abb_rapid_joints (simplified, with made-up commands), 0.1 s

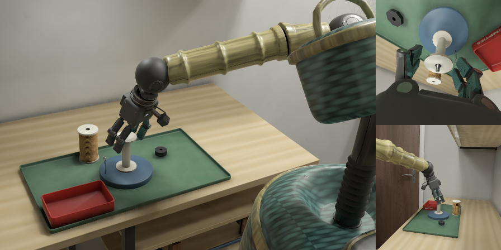R joints 119 11 74 102 -83 -61 54, 683 230 122, 32 23 -92, -60 80 0, 79. Torso joints 448. Camera -429 436 805, 82 -28 -49, -29 -95 6
MoveAbsJ [118.8,11.0,74.4,102.2,-83.0,-61.4,54.5], v10, fine, tool0;
g_MoveTo 78.5;
Set_torso [448.4];

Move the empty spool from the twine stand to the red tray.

MoveAbsJ [118.7,10.9,74.3,102.2,-83.2,-61.2,54.6], v30, fine, tool0;
